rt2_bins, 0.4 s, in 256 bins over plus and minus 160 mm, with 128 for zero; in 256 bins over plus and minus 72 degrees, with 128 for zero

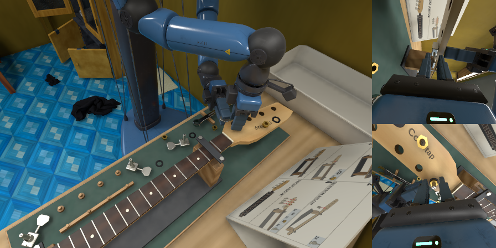R 529 -89 162, 0 0 -100, 69 -72 0, 28. L 486 -76 124, 85 -52 0, 0 0 100, 19. Base. Camera 697 -456 605, -44 44 -78, 66 75 6

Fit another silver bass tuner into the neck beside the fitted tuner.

0 127 128 140 128 128 128 179 118 134 129 128 128 128 202 128 128 128
